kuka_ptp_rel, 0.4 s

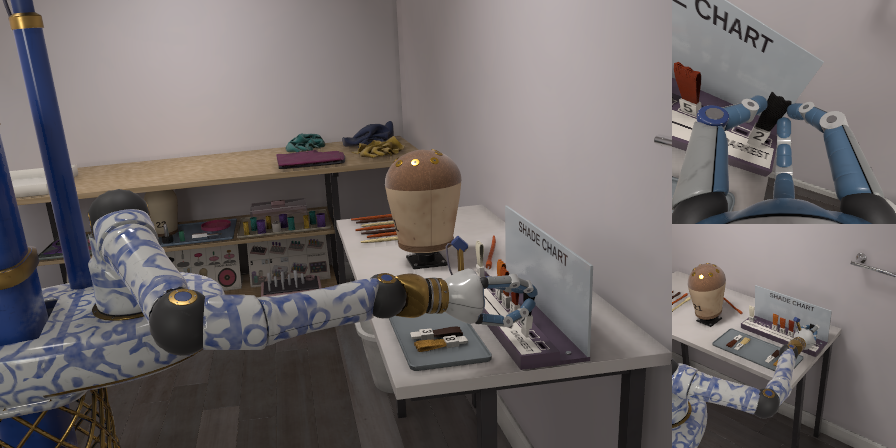R joints 78 105 85 91 -1 -19 -9, 732 -279 123, 99 -7 -15, -7 -100 -5, 21, tips 0 -31 147, 10 7 147, -10 6 147. Torso joints 466. Camera 229 -1185 578, 19 94 -29, 97 -22 -8

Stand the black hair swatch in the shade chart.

PTP_REL {A1 -2.54, A2 5.37, A3 4.85, A4 -6.14, A5 -10.80, A6 5.14, A7 3.50}
GRIP(5.8)
SET_torso({t1 -1.4})
